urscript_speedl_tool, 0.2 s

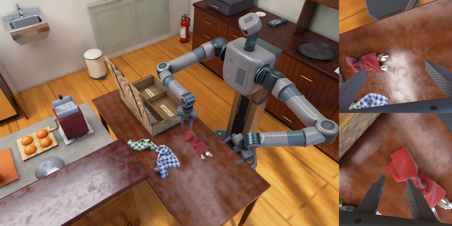R 100 1286 1123, 0 100 0, 95 0 -30, 46. L 346 1213 860, -21 91 37, 45 42 -79, 127. Base. Camera 1403, -1 71 70, 100 1 0

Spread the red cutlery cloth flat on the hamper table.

speedl(in_tool([-0.014, -0.009, 0.056, 0.03, 0.00, 0.63]), a=5) # right
rq_move(173) # right
speedl(in_tool([0.000, 0.000, 0.000, 0.00, 0.00, 0.00]), a=5) # left
rq_move(3) # left
set_base([0.000, 0.000, 0.00])
